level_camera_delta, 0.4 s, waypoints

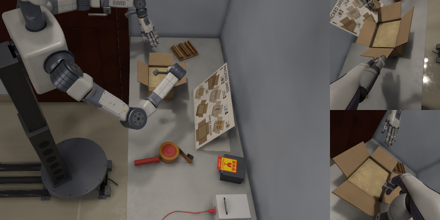R 119 1344 1144, 0 100 0, -3 0 100, 56, tips 15 11 126, 23 85 128, 6 80 127, -10 37 81, -20 37 67. L -47 1348 1502, -21 96 20, -70 -29 65, 30, tips 56 -103 75, 26 -143 97, 5 -153 102, -18 -145 98, -40 -121 88. Base. Camera 1550, 6 81 58, 100 -7 0

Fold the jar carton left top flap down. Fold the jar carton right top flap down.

R500500500500500500540t500476497i498520496m498527498r497564541l490563538 L500499500500500500501t501499499i500500500m500500500r500500500l500498497 B500500500
